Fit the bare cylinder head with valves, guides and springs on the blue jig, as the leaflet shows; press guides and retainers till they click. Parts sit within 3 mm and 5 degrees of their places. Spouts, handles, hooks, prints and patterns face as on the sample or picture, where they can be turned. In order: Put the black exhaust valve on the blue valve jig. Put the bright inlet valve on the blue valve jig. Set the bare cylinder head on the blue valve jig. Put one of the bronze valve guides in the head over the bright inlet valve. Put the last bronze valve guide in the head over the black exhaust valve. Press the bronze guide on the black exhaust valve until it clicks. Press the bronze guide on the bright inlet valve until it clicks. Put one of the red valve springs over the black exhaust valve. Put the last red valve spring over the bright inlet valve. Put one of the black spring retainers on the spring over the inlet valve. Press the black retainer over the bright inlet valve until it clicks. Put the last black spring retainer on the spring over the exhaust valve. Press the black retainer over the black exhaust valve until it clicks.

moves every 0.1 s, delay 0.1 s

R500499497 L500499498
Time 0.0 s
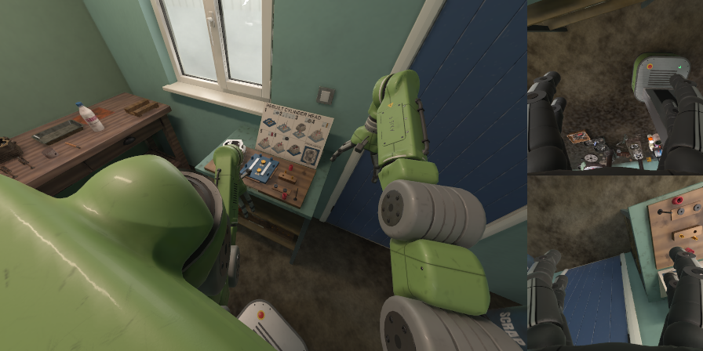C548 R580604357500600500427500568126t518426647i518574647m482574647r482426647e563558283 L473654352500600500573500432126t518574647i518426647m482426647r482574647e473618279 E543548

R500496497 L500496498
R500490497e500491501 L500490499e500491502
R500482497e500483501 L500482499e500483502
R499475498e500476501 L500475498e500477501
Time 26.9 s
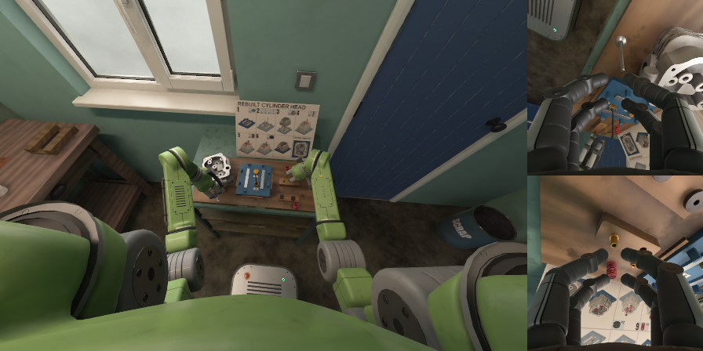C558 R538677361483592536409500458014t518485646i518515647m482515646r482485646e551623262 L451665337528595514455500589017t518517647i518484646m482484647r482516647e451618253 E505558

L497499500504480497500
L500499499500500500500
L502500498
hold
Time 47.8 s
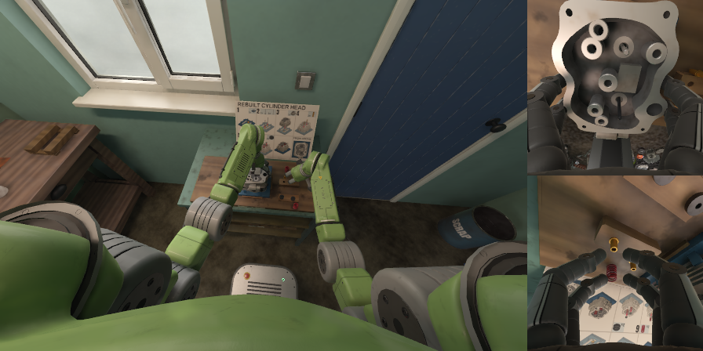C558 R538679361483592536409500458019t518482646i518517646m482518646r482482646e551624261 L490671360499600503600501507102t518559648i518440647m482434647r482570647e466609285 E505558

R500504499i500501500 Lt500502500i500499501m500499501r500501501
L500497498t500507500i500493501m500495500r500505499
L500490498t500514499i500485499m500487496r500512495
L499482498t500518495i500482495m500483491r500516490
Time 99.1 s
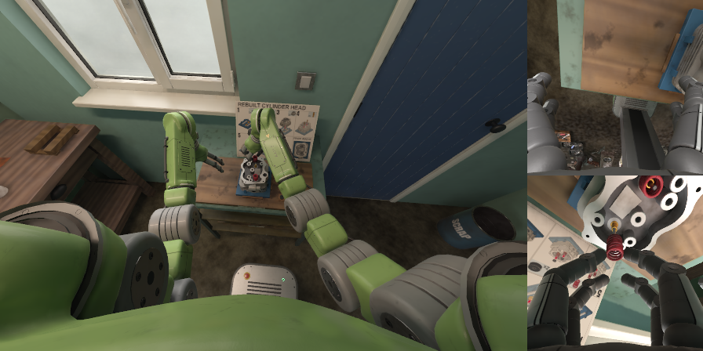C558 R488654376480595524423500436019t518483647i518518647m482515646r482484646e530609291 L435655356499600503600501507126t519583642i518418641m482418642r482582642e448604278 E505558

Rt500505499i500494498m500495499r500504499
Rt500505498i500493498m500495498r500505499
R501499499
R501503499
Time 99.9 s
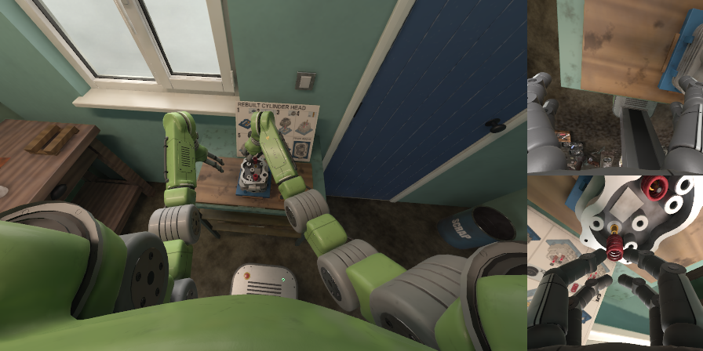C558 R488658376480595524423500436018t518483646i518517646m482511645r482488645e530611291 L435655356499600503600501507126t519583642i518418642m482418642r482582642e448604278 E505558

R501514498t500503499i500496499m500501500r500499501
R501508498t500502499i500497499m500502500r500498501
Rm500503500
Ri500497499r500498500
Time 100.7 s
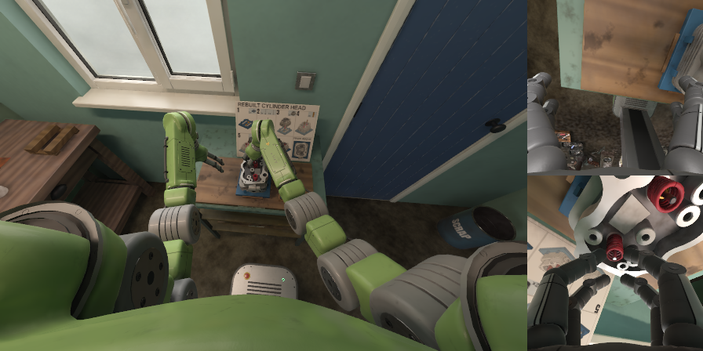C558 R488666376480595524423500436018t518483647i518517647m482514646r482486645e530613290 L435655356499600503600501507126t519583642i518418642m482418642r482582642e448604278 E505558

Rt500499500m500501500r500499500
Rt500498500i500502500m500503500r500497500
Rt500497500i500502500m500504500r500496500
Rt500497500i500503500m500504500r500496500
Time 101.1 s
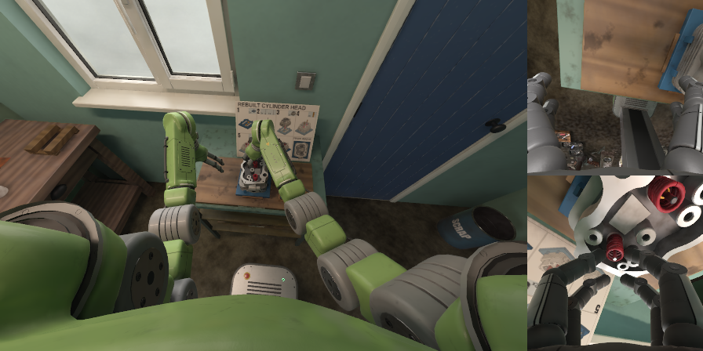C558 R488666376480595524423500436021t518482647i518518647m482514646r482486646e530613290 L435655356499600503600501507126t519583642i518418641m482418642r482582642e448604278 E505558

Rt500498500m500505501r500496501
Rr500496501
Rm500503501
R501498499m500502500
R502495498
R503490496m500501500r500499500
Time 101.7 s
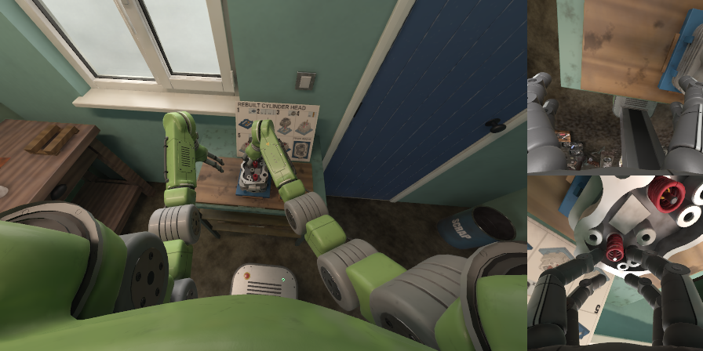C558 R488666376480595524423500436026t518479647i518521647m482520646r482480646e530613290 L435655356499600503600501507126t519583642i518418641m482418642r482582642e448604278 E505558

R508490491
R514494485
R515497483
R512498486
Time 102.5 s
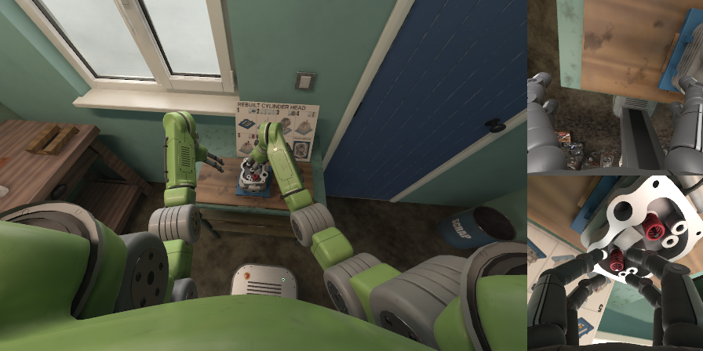C558 R495662370480595524423500436026t518479647i518521647m482521646r482479646e534617283 L435655356499600503600501507126t519583642i518418642m482418642r482582642e448605278 E505558

hold
Rt500497501i500503501m500503501r500497501
Rt500484504i500515503m500516504r500485504
Rt500467504i500534503m500534504r500466504
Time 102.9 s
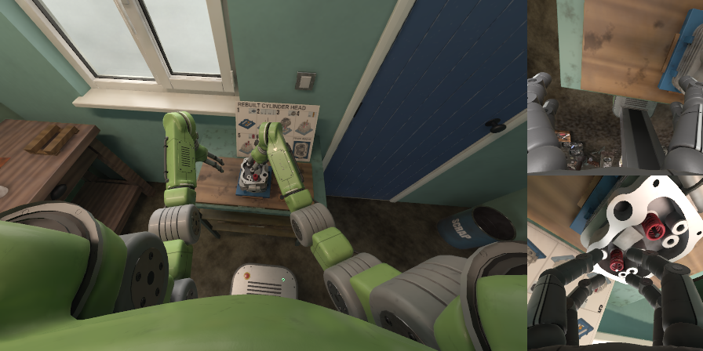C558 R495662369480595524423500436029t518478647i518523647m482522647r482478647e534617283 L435655356499600503600501507126t519583642i518418642m482418642r482582642e448604278 E505558

Rt500457501i500545500m500546500r500455500
Rt500463496i500540496m500540496r500460496
hold
Rt500489497r500489497
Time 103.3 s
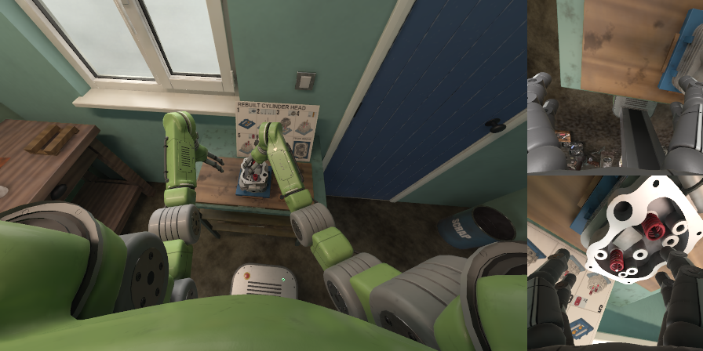C558 R495662369480595524423500436111t518436650i518563650m482564650r482437650e534617283 L435655356499600503600501507126t519583642i518418642m482418642r482582642e448604278 E505558

Rt500496499m500503499
Ri500501500
hold
R504499495500498500500t500511500i500493500m500494500r500506500
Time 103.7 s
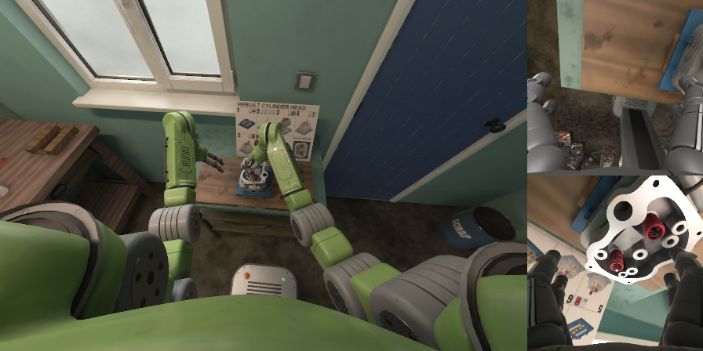C558 R495662369480595524423500436126t518426647i518574646m482574647r482426647e534617283 L435655356499600503600501507126t519583642i518418642m482418642r482582642e448604278 E505558

R509498489500494500500t500513500i500487500m500488500r500511500
R516500481499490500500t500512500i500488500m500488500r500512500
R523503472499486499500t500507500i500489500m500489500r500511500
R527508467499484498500t500506500i500488500m500489500r500511500
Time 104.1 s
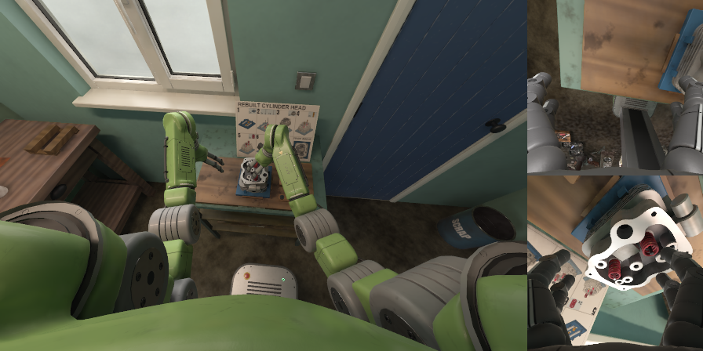C558 R500662363478595521431500427107t518439647i518562647m482562647r482437647e537618280 L435655356499600503600501507126t519583642i518418642m482418642r482582642e448604278 E505558

R528514465499482498500i500488500m500489500r500511500
R527521466498483499500t500505500i500489500m500489500r500511500
R524528470498485499500t500506499i500488496m500489498r500511499
R521532474499487499500t500507500i500488492m500489494r500511495
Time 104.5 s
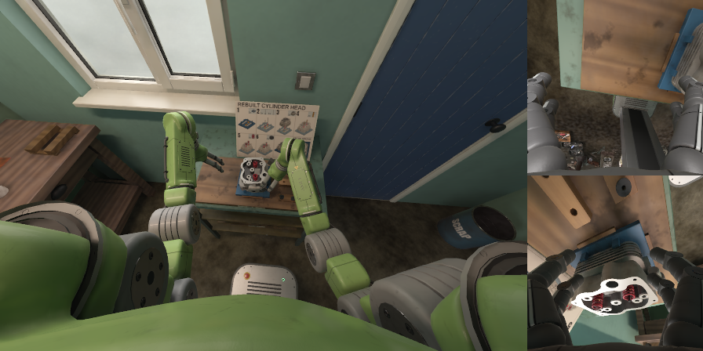C558 R511670349476596514452500412087t518445647i518549647m482550647r482450647e544624268 L435655356499600503600501507126t519583642i518418641m482418642r482582642e448604279 E505558

R518532478499489499500t500508499i500487487m500488489r500512490
R513527483499492499500t500509498i500488487m500487486r500513485
R507520491500496499500t500509495i500489491m500489489r500511488
R502512496500498499500t500509492i500490496m500489494r500510493
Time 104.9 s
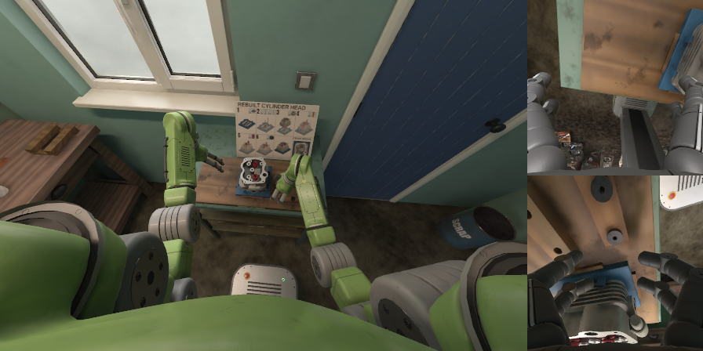C558 R518683341475596509465500406060t518456645i518532633m482533635r482466635e547628260 L435655356499600503600501507126t519583642i518418641m482418642r482582642e448604279 E505558

Rt500509488i500498499m500495498r500508498
R500500499t500511488i500496499m500496499r500504499
Rt500510492m500497499r500504499
Rt500508497i500497500m500497500r500502500
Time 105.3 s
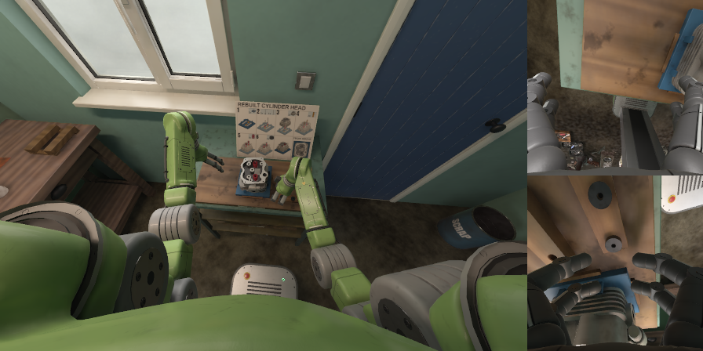C558 R518685340476597508466500406041t518469632i518526631m482526631r482475631e548629259 L435655356499600503600501507126t519583642i518418641m482418642r482582642e448604278 E505558

Rt500506499m500498500
Rt500495503i500497499m500497499r500503499
Rt500501500i500501500m500501500r500499500
Rt500498499i500504500m500504500r500496500
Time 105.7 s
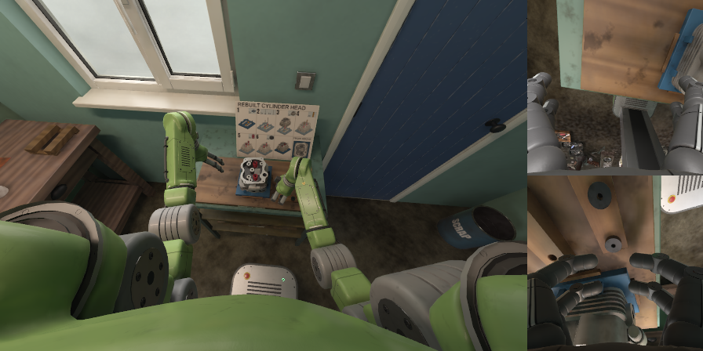C558 R518685340476597509466500406033t518474631i518523631m482524630r482476631e548629259 L435655356499600503600501507126t519583642i518418642m482418642r482582642e448604278 E505558

Rt500501498
hold
hold
hold
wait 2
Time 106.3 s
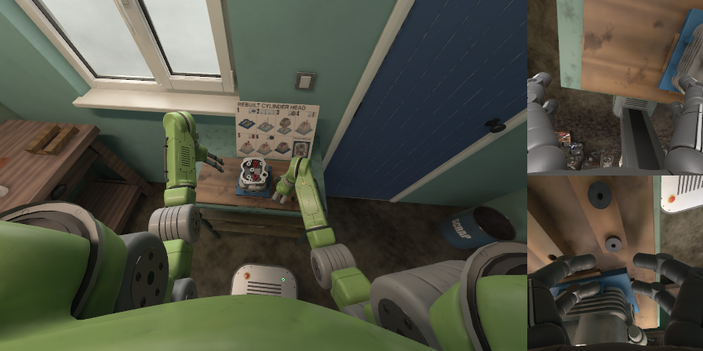C558 R518685340476597509466500406039t518472630i518527630m482527630r482473631e548629259 L435655356499600503600501507126t519583642i518418641m482418642r482582642e448604278 E505558

R501507500t500504500i500497500m500496500r500504500
R501515500t500505499i500497499m500497499r500503499
R501517499t500503500i500498500m500498500r500502500
R501515499i500499500m500499500r500501500
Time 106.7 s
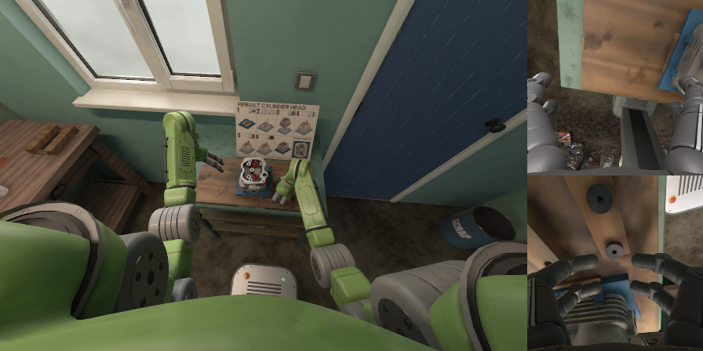C558 R518689341476597508466500406033t518476630i518525630m482525630r482475630e548629259 L435655356499600503600501507126t519583642i518418641m482418642r482582642e448604278 E505558

R501509500t500501500i500497499m500497499r500503499
Rt500500501i500499500m500499500r500501500
Rt500500499i500498500m500498500r500502500
Rt500499501i500500501m500501501r500499501
hold
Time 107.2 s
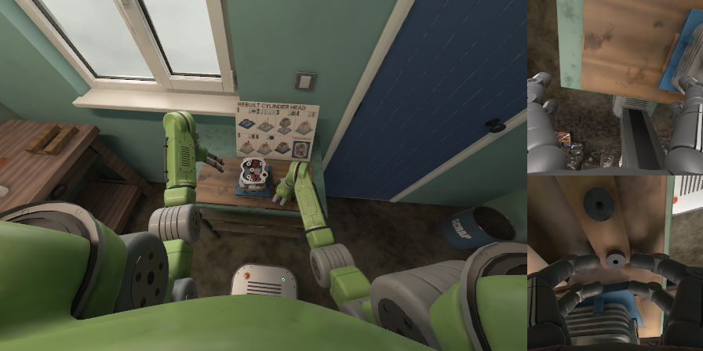C558 R518693341476597509466500406031t518477630i518523630m482523630r482477630e548630260 L435655356499600503600501507126t519583642i518418641m482418642r482582642e448605278 E505558

Rt500500501
Rt500505500m500495500r500505500
Rm500495500
hold
Rt500503500m500496500r500504500
Rm500497500
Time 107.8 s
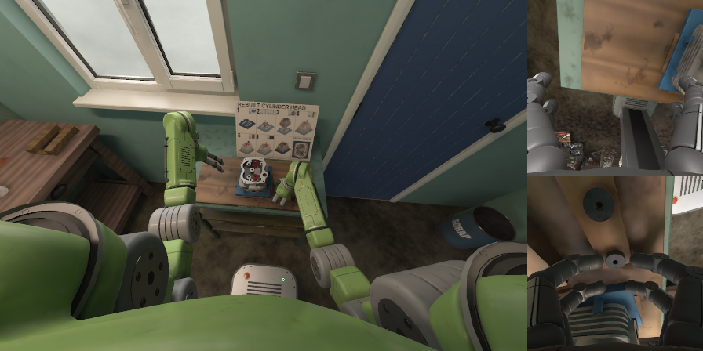C558 R518693341476597508466500406027t518481630i518524631m482520630r482481631e548630259 L435655356499600503600501507126t519583642i518418641m482418642r482582642e448604279 E505558

hold
Rt500498500i500497499m500498499r500502499
Rt500500499i500494498m500496498r500504498
R499496500
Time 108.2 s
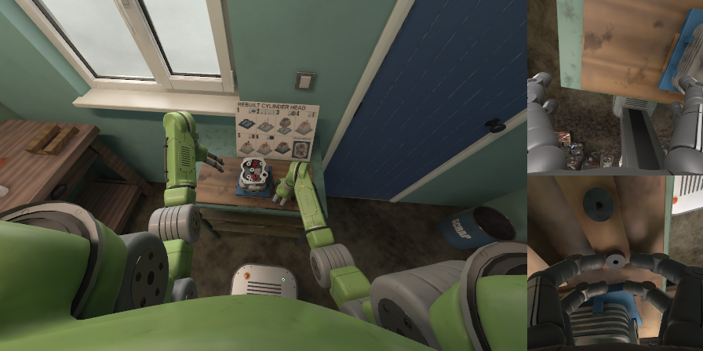C558 R518693341476597508466500406025t518482630i518523630m482517630r482483630e548630260 L435655356499600503600501507126t519583642i518418642m482418642r482582642e448604279 E505558

R498489502t500502499i500493498m500496498r500505498
R495478506t500502499i500495499m500497499
R491467510t500502500
R485461515t500499501i500502502m500504502r500496502
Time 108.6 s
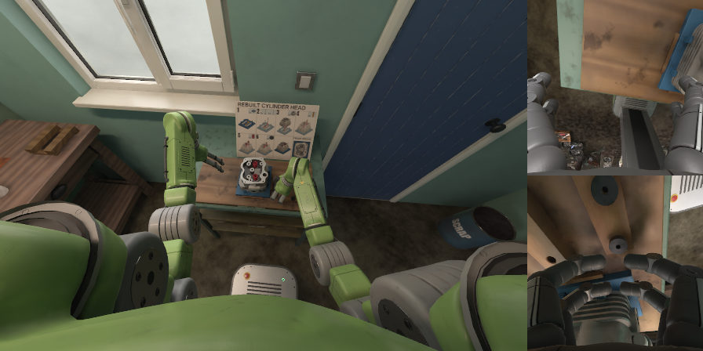C558 R517688342476597509466500406018t518483629i518517629m482513628r482488628e547629261 L435655356499600503600501507126t519583642i518418642m482418642r482582642e448604279 E505558

R480459519t500500502i500500502
R478464523
R486480515i500499501m500502501
R501501497
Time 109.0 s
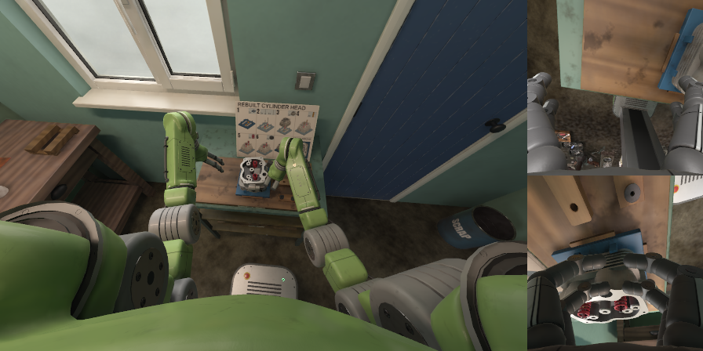C558 R509671351476597509466500406018t518483630i518517630m482516630r482486629e543623271 L435655356499600503600501507126t519583642i518418641m482418642r482582642e448605279 E505558

Rr500495503
hold
hold
hold
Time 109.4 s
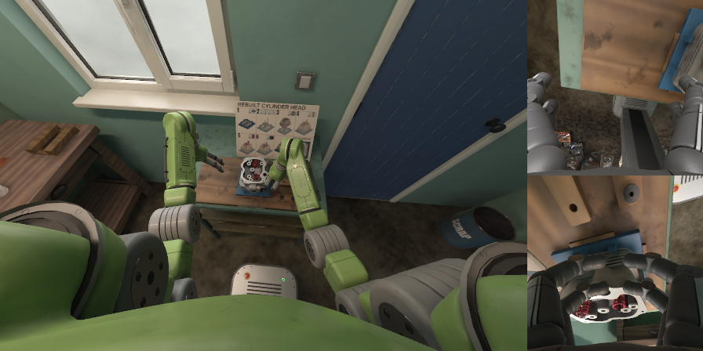C558 R509672350476597509466500406017t518484631i518516631m482516630r482484630e543623271 L435655356499600503600501507126t519583642i518418642m482418642r482582642e448605278 E505558

R503502496t500498500i500501500m500501500r500497501
R507505493t500493500i500507500m500507500r500490501
R511515488t500493500r500489501
R514525485r500494500
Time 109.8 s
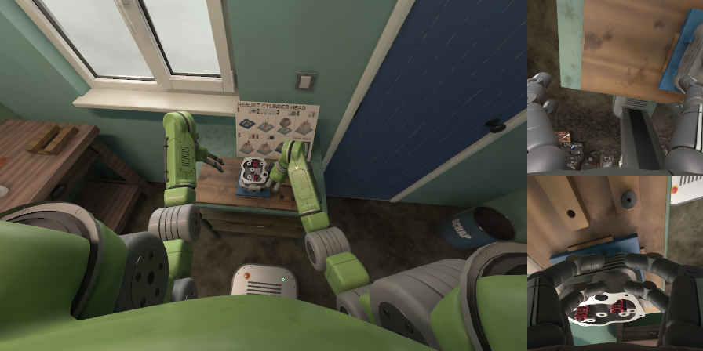C558 R511673348476597509466500406024t518480631i518519631m482519630r482479631e544624269 L435655356499600503600501507126t519583642i518418641m482418642r482582642e448604278 E505558

R515529483r500499500
R514528484
R511521488
R507513492
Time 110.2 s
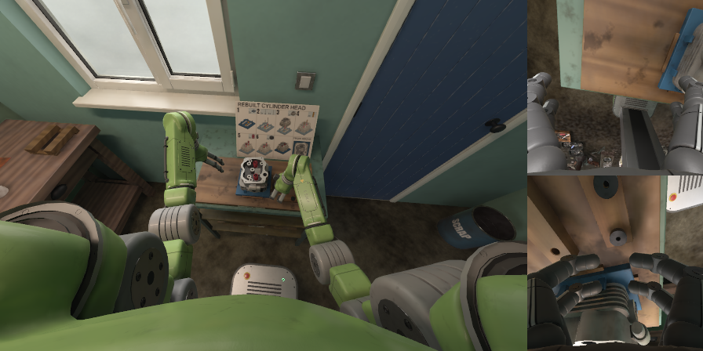C558 R517684343476597508466500406031t518476631i518523631m482523630r482475631e547629262 L435655356499600503600501507126t519583642i518418641m482418642r482582642e448604278 E505558

R503506496
R501502498
hold
hold
R500504499
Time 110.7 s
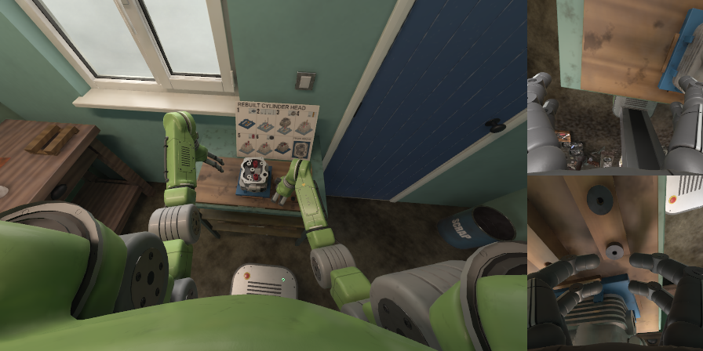C558 R518688341476597508466500406031t518476631i518523631m482523630r482476631e548630259 L435655356499600503600501507126t519583642i518418641m482418642r482582642e448604278 E505558

R500509499
R500509500
R500507500
R500504499
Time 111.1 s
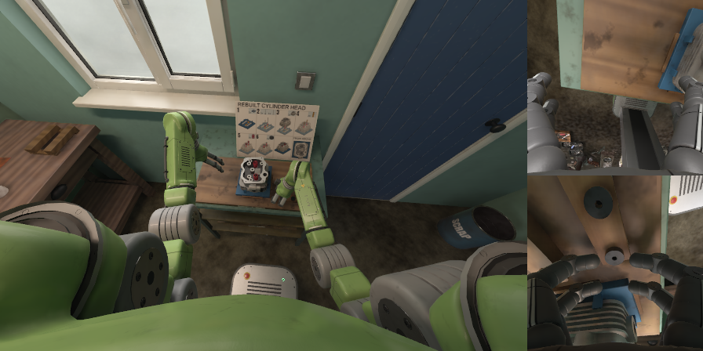C558 R518691341476597508466500406031t518476631i518523631m482523630r482476631e548630259 L435655356499600503600501507126t519583642i518418642m482418642r482582642e448604279 E505558

hold
hold
hold
R501500499t500504500i500497500m500498500r500503500
Rt500506500i500495500m500495500r500505500
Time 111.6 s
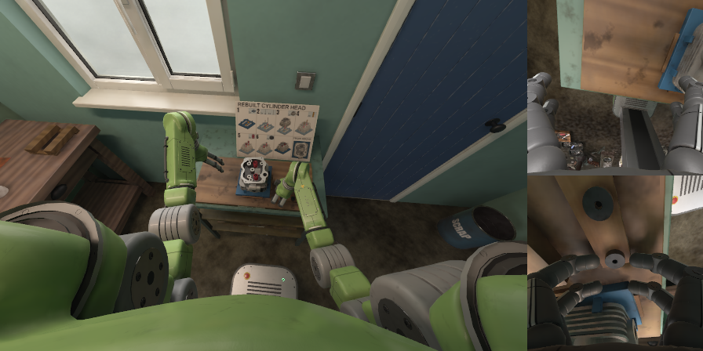C558 R518692341476597509466500406031t518476631i518523631m482523630r482476631e548631259 L435655356499600503600501507126t519583642i518418642m482418642r482582642e448604278 E505558

Ri500498500r500505500
Ri500500499m500495500r500505500
Rt500502500m500496500r500504500
hold
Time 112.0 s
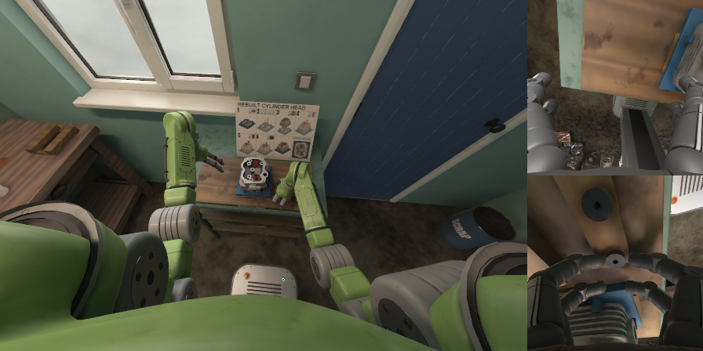C558 R518692341476597508466500406024t518482631i518522631m482519630r482481631e548631260 L435655356499600503600501507126t519583642i518418641m482418642r482582642e448605279 E505558

Rt500498499i500497499m500499499r500502498
Rt500500499i500493498m500497498r500504497
Rt500498500i500495499m500499499r500502499
R500498499t500500499i500495499m500499500r500501500
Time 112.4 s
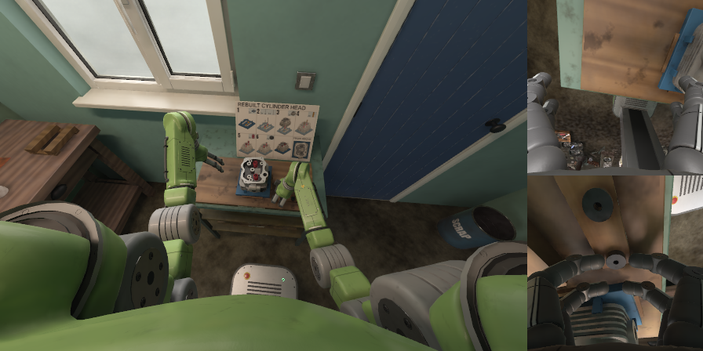C558 R518693341476597508466500406025t518482630i518523630m482516630r482484629e548631259 L435655356499600503600501507126t519583642i518418641m482418642r482582642e448604278 E505558

R501495500i500495499m500499500r500501500
R501493500t500503499i500495499m500496499r500504499
R500492499t500502501i500499501m500501501r500499501
R500494498t500501501i500500501m500500501r500500501
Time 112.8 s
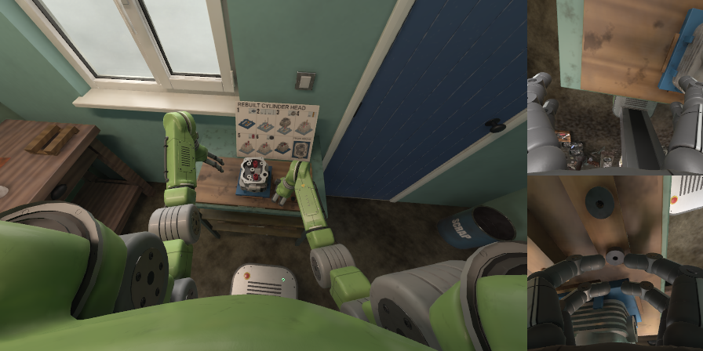C558 R518690341476597509466500406017t518483629i518516629m482513629r482487629e548630259 L435655356499600503600501507126t519583642i518418642m482418642r482582642e448604278 E505558

Rt500500502i500500502m500503502r500497502
Rt500500501
hold
hold
hold
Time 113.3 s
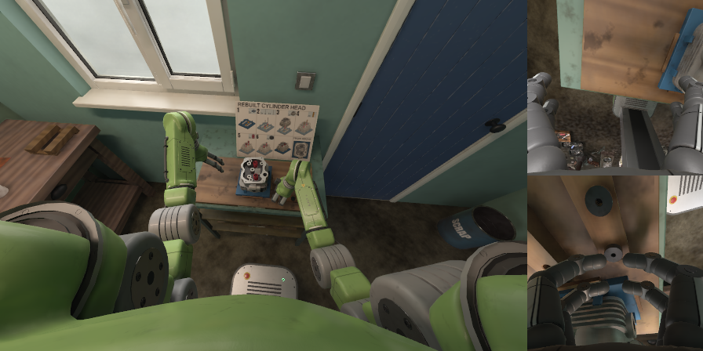C558 R518689341476597509466500406017t518484631i518516631m482516631r482485631e548630259 L435655356499600503600501507126t519583642i518418642m482418642r482582642e448604279 E505558

R500500499t500496500i500504500m500504500r500495500
R500502499t500493500i500508500m500508500r500492500
R501505499t500493500
R501507500r500495500
R500505500
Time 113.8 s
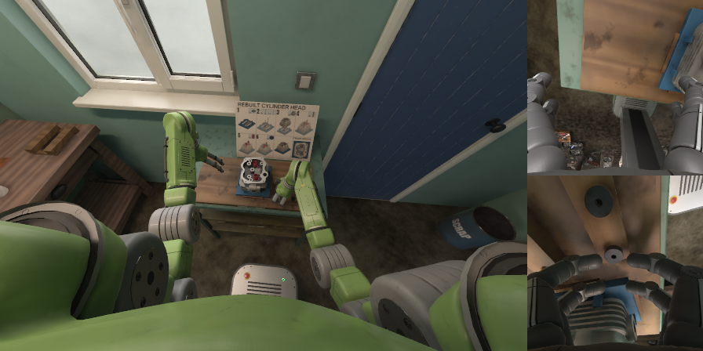C558 R518691341476597508466500406028t518478631i518522631m482522631r482479631e548630259 L435655356499600503600501507126t519583642i518418642m482418642r482582642e448604278 E505558

hold
hold
hold
Rt500504500i500497500m500497500r500503500
R501500499t500507500i500494500m500495500r500505500
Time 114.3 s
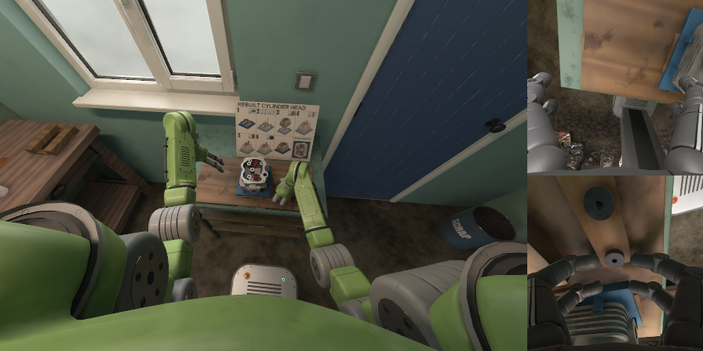C558 R518692341476597509466500406032t518476631i518524631m482524631r482476631e548631259 L435655356499600503600501507126t519583642i518418641m482418642r482582642e448604278 E505558

Rt500506500m500495500r500505500
Ri500494500m500495500r500505500
Rt500502500m500496500r500504500
hold
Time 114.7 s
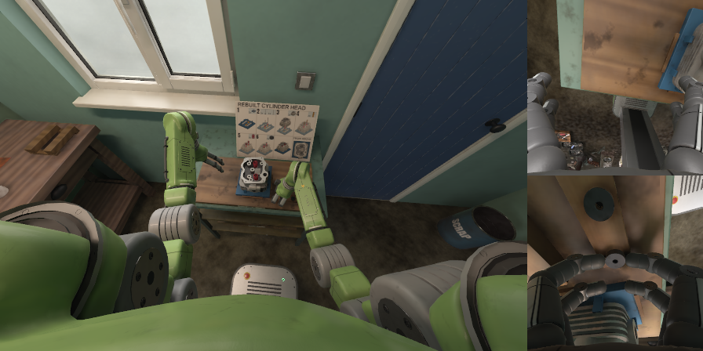C558 R518692341476597508466500406020t518482631i518518631m482518631r482482631e548631260 L435655356499600503600501507126t519583642i518418641m482418642r482582642e448605279 E505558

Rt500499499i500497498m500498499r500502499
Rt500500498i500494497m500496497r500504497
R500499499t500501498i500493496m500495497r500505497
R500497499t500504498i500494498m500495498r500505498
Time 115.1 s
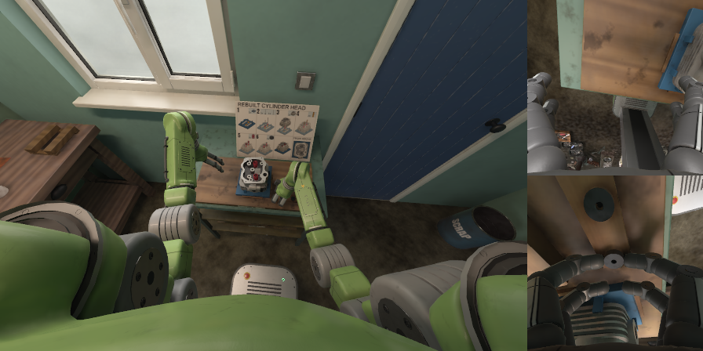C558 R518692341476597508466500406018t518482630i518516630m482515629r482485629e548631259 L435655356499600503600501507126t519583642i518418642m482418642r482582642e448605278 E505558

R500495499t500503500i500497500m500499501r500501501
R500493499i500498500
R501492499t500502500
R501494499
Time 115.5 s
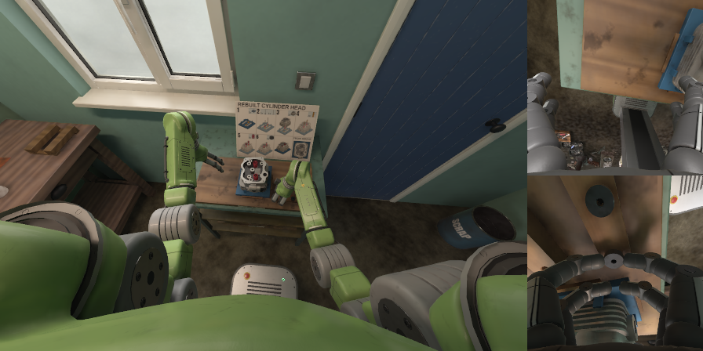C558 R518690341476597509466500406018t518482631i518516631m482512629r482488629e548630259 L435655356499600503600501507126t519583642i518418641m482418642r482582642e448604278 E505558

hold
Rt500501499i500498499m500501500r500499500
hold
R500498500m500502500r500498500
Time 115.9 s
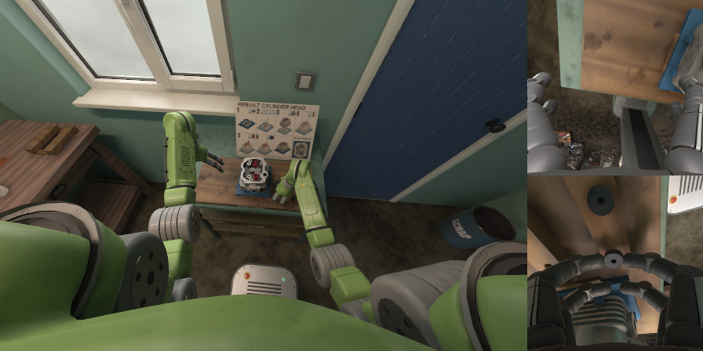C558 R518689341476597509466500406018t518482631i518516631m482513629r482487629e548630259 L435655356499600503600501507126t519583642i518418642m482418642r482582642e448604278 E505558

R498493501i500499500
R496486503r500498501
R492475508m500501501
R487467513t500500499
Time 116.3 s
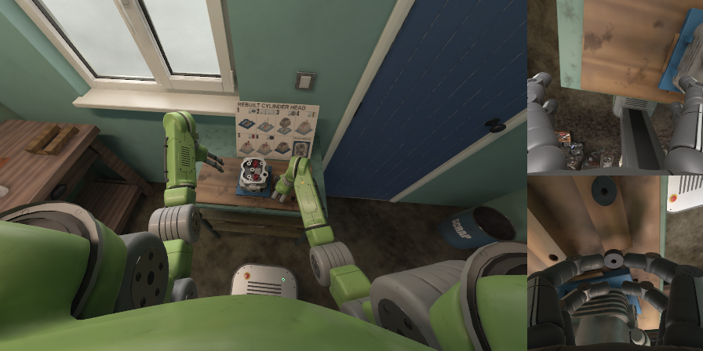C558 R517685342476597509466500406019t518482631i518516631m482514630r482485630e547629261 L435655356499600503600501507126t519583642i518418641m482418642r482582642e448604278 E505558

R481464519
R477465524t500501500i500498499
R472469529t500502499m500499499r500501499
R469476531t500503499i500497498m500498498r500501499
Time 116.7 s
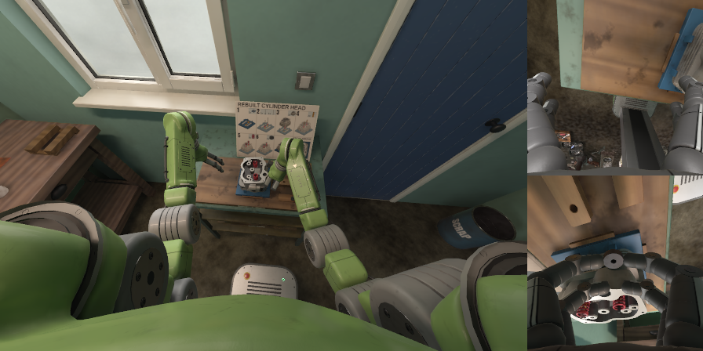C558 R508670352476597508466500406019t518481630i518516631m482515630r482485630e543623271 L435655356499600503600501507126t519583642i518418641m482418642r482582642e448604279 E505558

R467483534501500500500t500503499i500496498m500497499r500503499
R467487534
R469490531
R474492527
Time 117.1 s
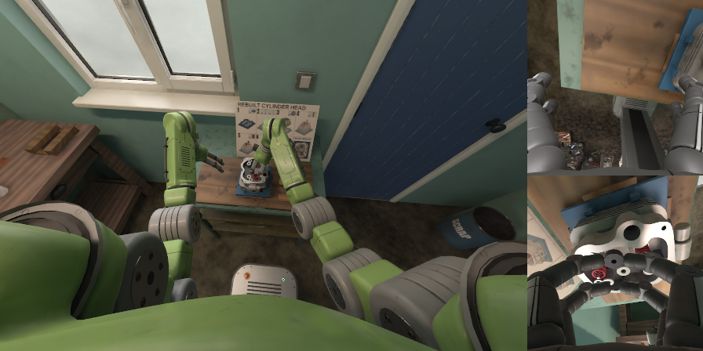C558 R493663367476597508466500406018t518482630i518516631m482512629r482488629e535614287 L435655356499600503600501507126t519583642i518418641m482418642r482582642e448604278 E505558

R482494519
R490496510t500501500m500501501r500499501
R497498504i500497500
Rr500498501
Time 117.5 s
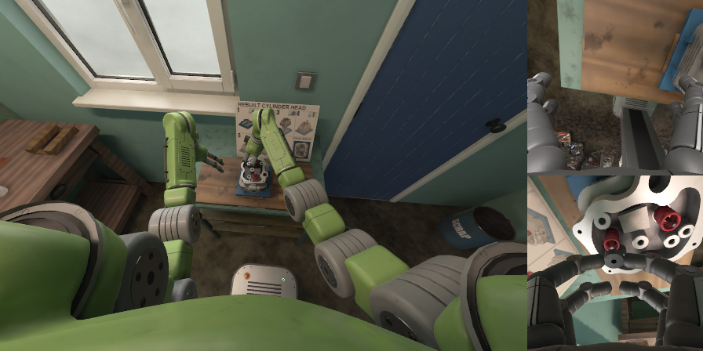C558 R486661374476597509466500406018t518482631i518516631m482512630r482488629e529606296 L435655356499600503600501507126t519583642i518418641m482418642r482582642e448604278 E505558

R501500498501501501500i500498499m500501500
Rm500501500
R501499499
Ri500498499m500501500
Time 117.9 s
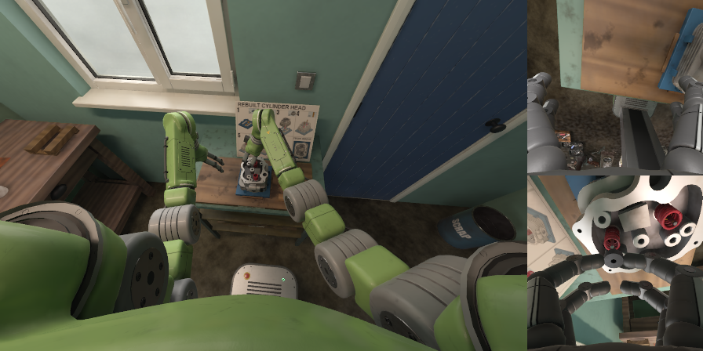C558 R486661374475596510466501406018t518482631i518516631m482513630r482486630e529606296 L435655356499600503600501507126t519583642i518418641m482418642r482582642e448605278 E505558

hold
R502500499
hold
hold
hold
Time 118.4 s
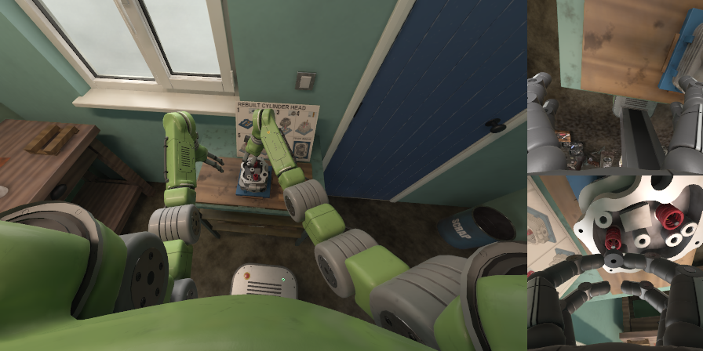C558 R486661375475596510465501406018t518482631i518516631m482514630r482486630e529606296 L435655356499600503600501507126t519583642i518418641m482418642r482582642e448604278 E505558

R501504499
R501510500
R502510499
R502508499
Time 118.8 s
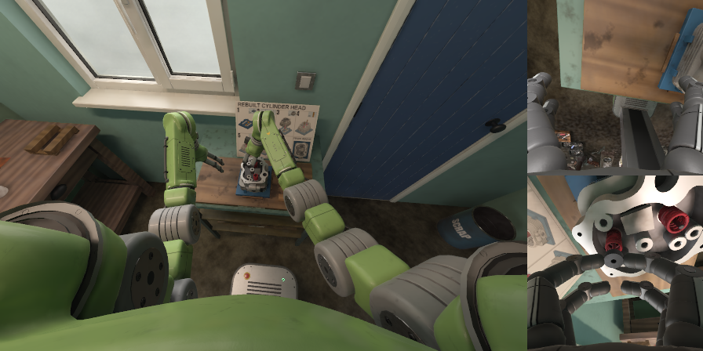C558 R486664375475596510465501406018t518482631i518516631m482514630r482486630e529607297 L435655356499600503600501507126t519583642i518418642m482418642r482582642e448605278 E505558

R501506499
R501505498
R501503498
hold
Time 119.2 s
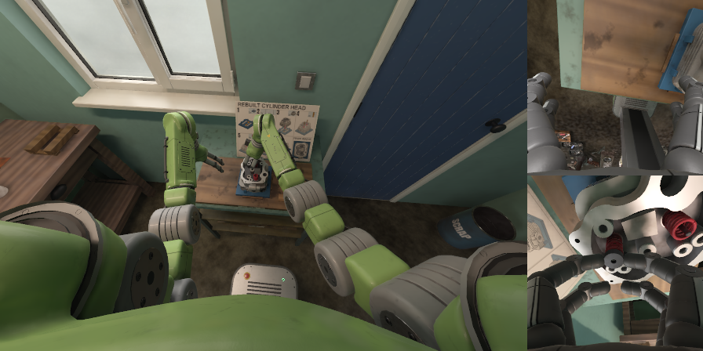C558 R486667375475596510466501406018t518482631i518516631m482514630r482486630e529608296 L435655356499600503600501507126t519583642i518418642m482418642r482582642e448604278 E505558

hold
R501499499
hold
Rt500501500i500499500
R501500499t500499500i500499500
Ri500501500m500501500r500499500
